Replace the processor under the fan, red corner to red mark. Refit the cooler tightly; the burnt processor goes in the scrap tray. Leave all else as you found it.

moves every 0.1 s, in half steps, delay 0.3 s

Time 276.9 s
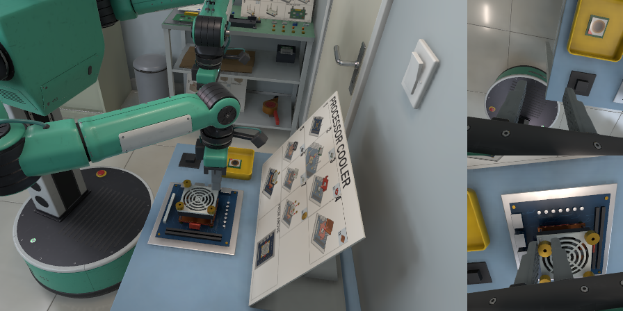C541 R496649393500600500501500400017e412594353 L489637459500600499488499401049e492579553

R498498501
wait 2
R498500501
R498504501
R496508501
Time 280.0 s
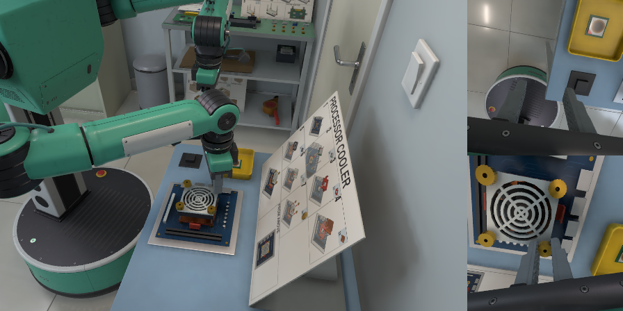C541 R496653394500600500487500599016e412596354 L489637459500600499488499401049e492578552

R499500502500616500500
R499500502501616498500
R499500502501616498500e503494503
R499500502501616498500
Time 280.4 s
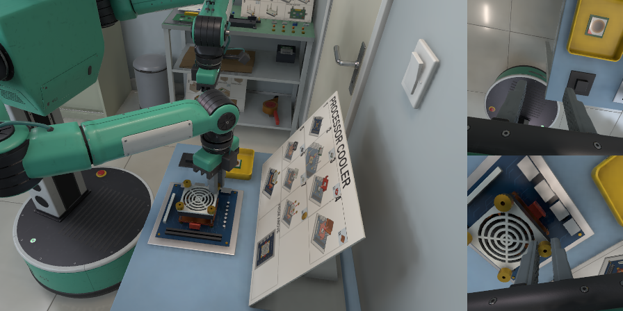C541 R496653394500600500565500576016e412595354 L489637459500600499488499401049e492579553

R499500502502616499500
R499500502502616499500
R499500502501608498500
R499500502499570498500
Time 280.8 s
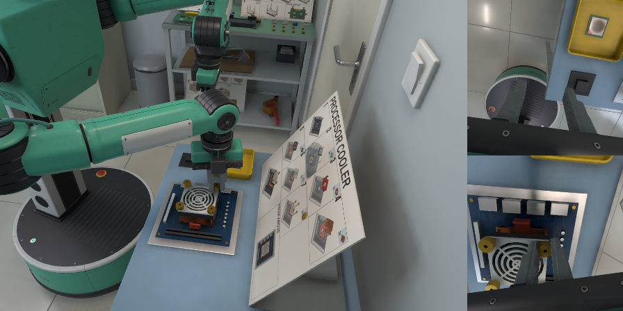C541 R496653394500600500600500503016e412594354 L489637459500600499488499401049e491580553

R499500502500528500500
hold
hold
R499498502500452500511
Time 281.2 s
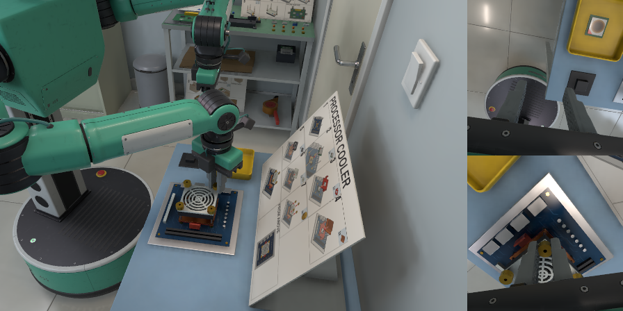C541 R496653394500600500577500437016e412593354 L489637459500600499488499401049e491580553

R499498502500404500500
R498498501500380500500
R498498499501380502500
R498496499499382502500
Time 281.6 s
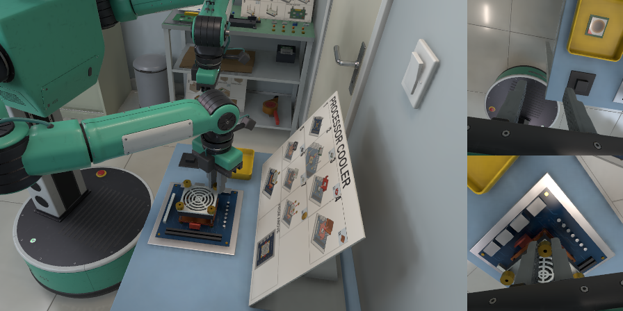C541 R496653394500600500583500444026e412594354 L489637459500600499488499401049e491580553

R498496501498382501500
R499498502500380500500
R499498502500380500500
R498498501500382500500e503498503
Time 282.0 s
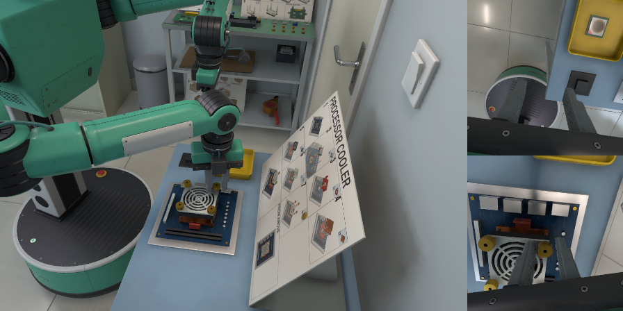C541 R495653394499600500596501526027e412595354 L489637459500600499488499401049e491580553

R498498501500382500500
R498496501500380500500
R498496501498380501500
R498500501498380501500
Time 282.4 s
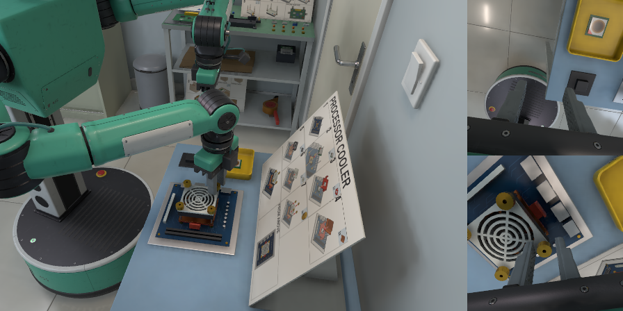C541 R495653394500600500543500590027e412595354 L489637459500600499488499401049e491580553

R499500502501382502500
R499498502501382502500
R498498501500380500500e503498503
R498498501498380501500 Le501496498
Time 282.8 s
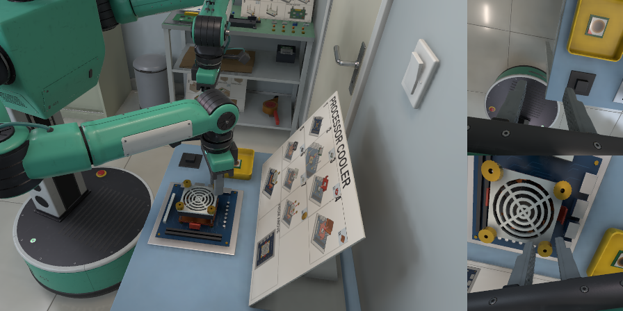C541 R495653394500600500460500591027e412596354 L489637459500600499488499401049e491581553

R498496501498380501500e502502501
R499496502500382500500
R496504501501380502500
R500500500499382502500
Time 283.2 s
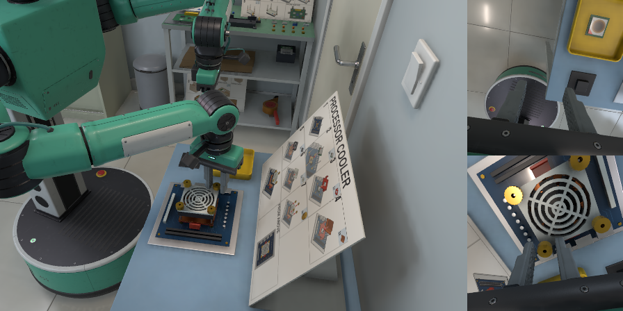C541 R495653394500600500404500529027e412595354 L489638459500600500488500401049e491581553

R498496501498382501500
R498496501500380500500
R498498501500380500500
R498498501499380502500
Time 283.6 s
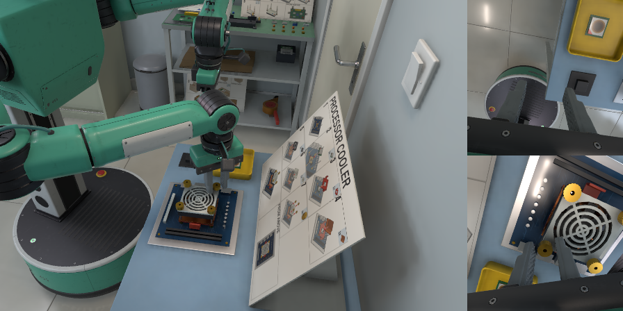C541 R496653394500600500415500447027e412596354 L489638459500600500488500401049e491579553

R498498501499388502500
R499498502500430500500
R499498502500472500500
R498498501
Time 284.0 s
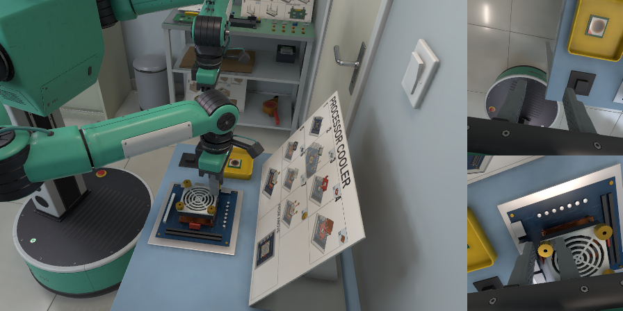C541 R495653394500600500486500401027e412597354 L489637459500600499488499401049e491579553

hold
hold
hold
hold
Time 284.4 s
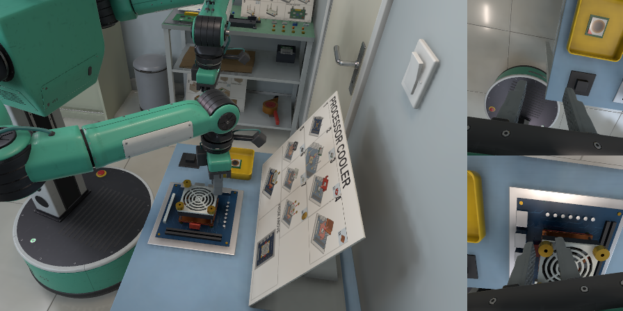C541 R496653394500600500517500401027e412597354 L489637459500600499488499401049e491579553

hold
R498498501
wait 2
R498500501499546498483e502496501 Le499502498
R498500501499594498500
R498498499499618498500
R498498501502620499500
R498498501501620498500
R498498501501620498494
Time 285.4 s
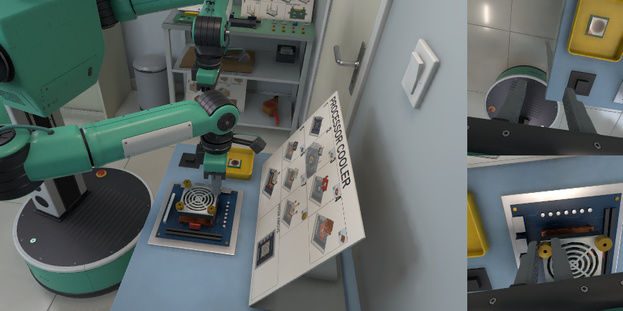C541 R496653394500600500485500401016e412597354 L489638459500600500488499401049e491579553

R498498501501620498500e503496503
R498498501501618498500
R498498501499618498500
R498498501499620498500
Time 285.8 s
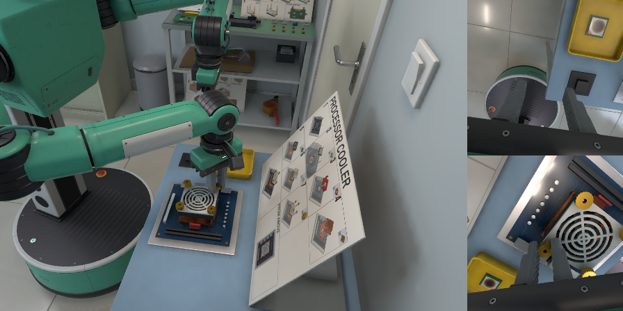C541 R496653394500600500415500447016e412597354 L489637459500600499488499401049e491579553

R498498501501620498500
R498498501501620498500
R498498501499620498500
R498498501499618498500
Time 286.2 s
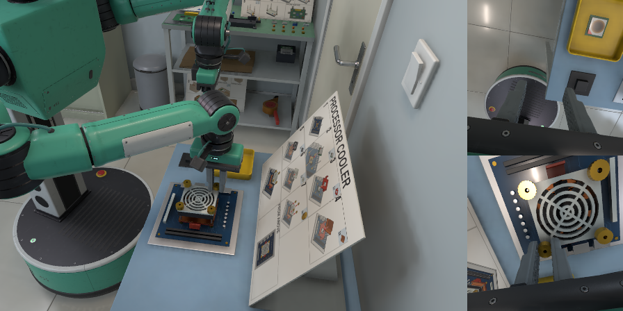C541 R496653394500600500405500530016e412596354 L489637459500600499488499401049e491580553

R498498501499620498500
R498498501499618498500
R498498501499620498500
R498498501499620498500e503494503
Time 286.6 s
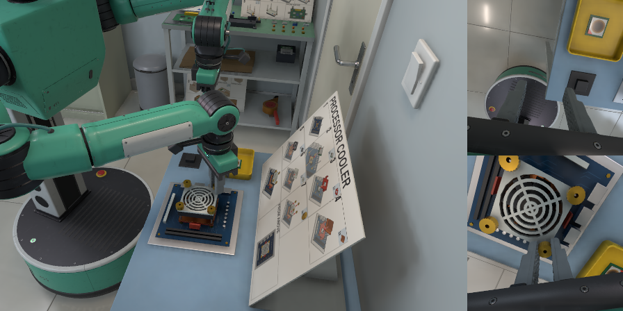C541 R496653394500600500461500592016e412596354 L489637459500600499488499401049e491580553

R498498501501618498500
R498498501501618498500
R498498501499620498500
R498496501500618500500
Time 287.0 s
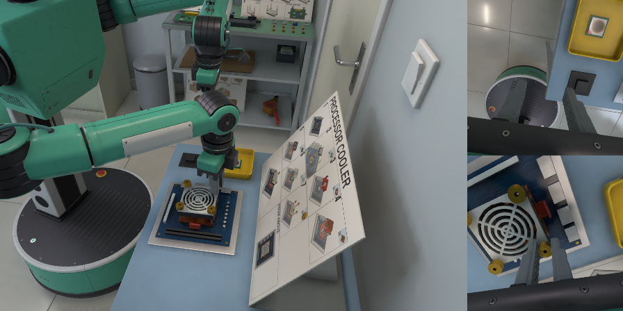C541 R496653394500600500544500590016e412596354 L489637459500600499488499401049e491580553

R498496501501620498500
R498496501501620498500
R498496501501620498500
R498498501500612500500
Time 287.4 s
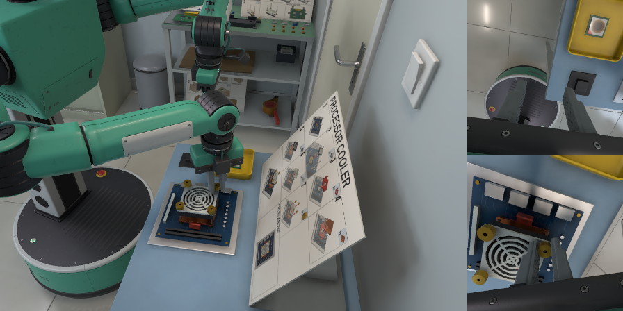C541 R496654394500600500597500526016e412595354 L489637459500600499488499401049e491580553

R498496501500572500500
hold
R498496501499504498500
hold
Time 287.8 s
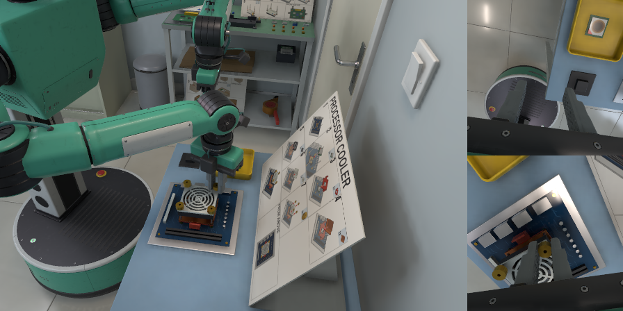C541 R496654394500600500583500445016e412595354 L489637459500600499488499401049e491580553

hold
R498496501500500500500
hold
R498496501500474500511
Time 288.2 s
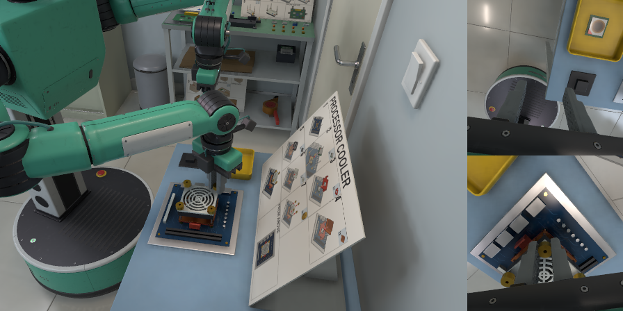C541 R496654394500600500576500435016e412595354 L489637459500600499488499401049e491580553

R498496501500428500500
R498496501498394501500
R498498501499382502500
R498498501499380502500
R498498501500380500500
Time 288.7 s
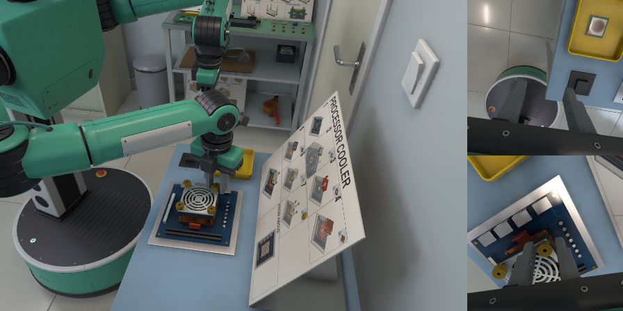C541 R496653394500600500593500463027e412595354 L489637459500600499488499401049e491580553

R498498501500382500500
R498498501500380500500
R499498502498382501500
R499498502498380501500e506498505
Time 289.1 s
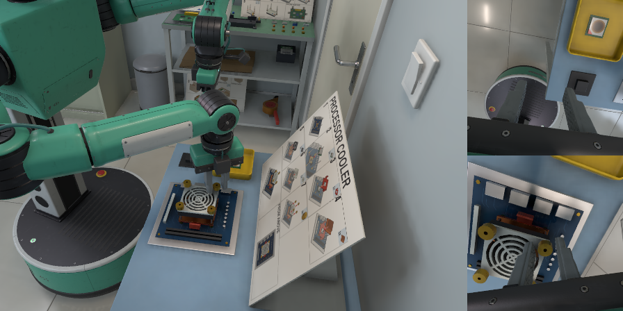C541 R496653394500600500589500546027e412596354 L489637459500600499488499401049e491580553

R499498502499382502500
R498498501501380502500
R498498501500380500500
R498498499500382500500
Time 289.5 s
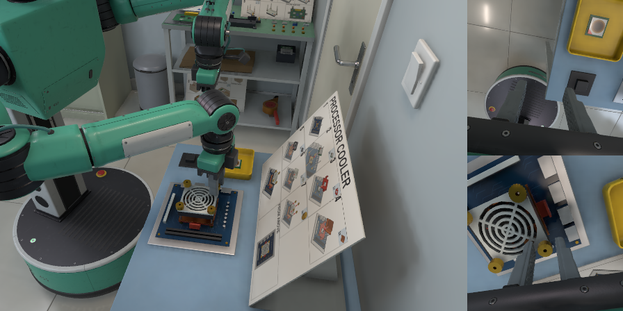C541 R496653394500600500523500597027e412597354 L489637459500600499488499401049e491580553

R498498501500382500500
R498498501499382502500
R499498502498380501500
R499498502500380500500
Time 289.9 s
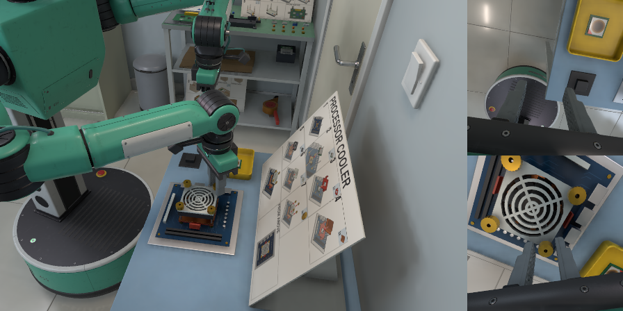C541 R495653394500600500441500581027e412597354 L489637459500600499488499401049e491580553

R498498501501382502500e503498503
R498498501499380502500
R499498502498380501500
R499498502500380500500
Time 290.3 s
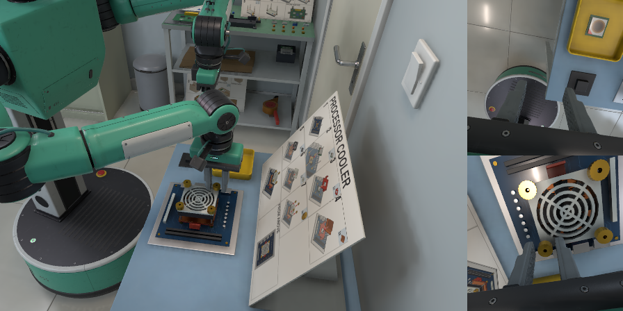C541 R496653394500600500400500509027e412598354 L489637459500600499488499401049e491580553

R498498501501382502500
R498498499499382502500
R498498501498382501500
R498498501500382500500
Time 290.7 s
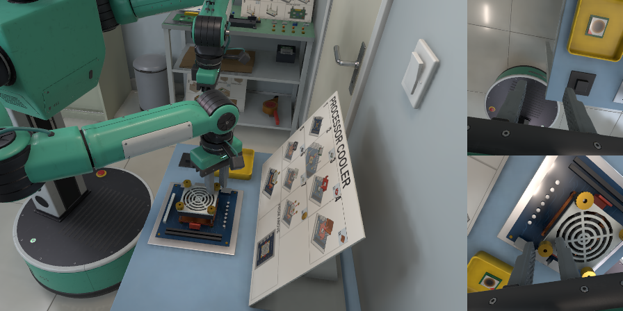C541 R496653394500600500429500430027e412598354 L489637459500600499488499401049e491580553

R498498501501406502500
R498498501500452500500
hold
hold
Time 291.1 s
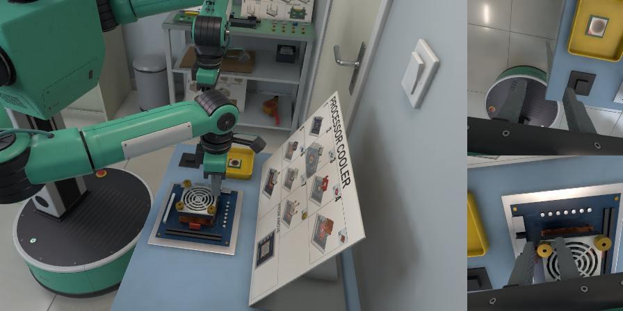C541 R496653394500600500505500400027e412599354 L489637459500600499488499401049e491580553

hold
R501500502500548500483e506494507
R501500502500596500500 Le501502498
R499498502500618500500e506498505
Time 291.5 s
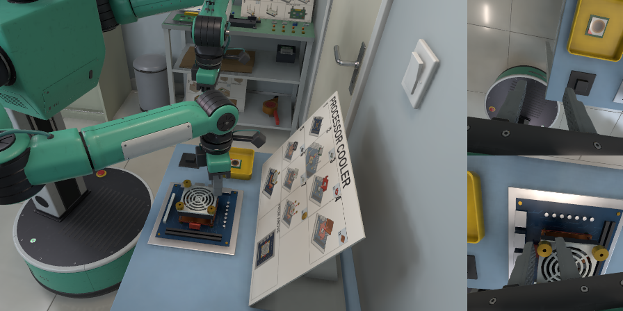C541 R495653394501600500517500401027e412599354 L489637459500600499488499401049e491580553

R498498501500618500500
R498498501499620498500
R498496501499620498494
R498498501499620498500
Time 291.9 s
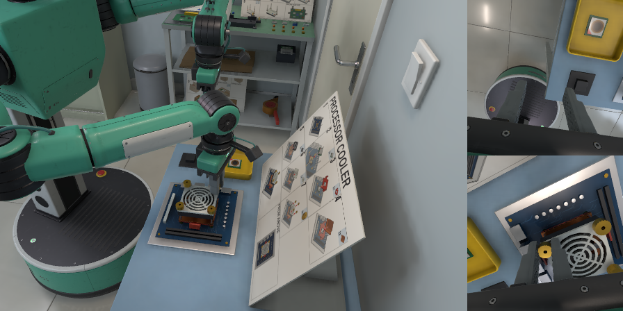C541 R496653394500600500454500411016e412597354 L489637459500600499488499401049e491580553

R499498502501618498500
R499498502501618498500
R499496502499620498500
R501498502499620498500e503494503
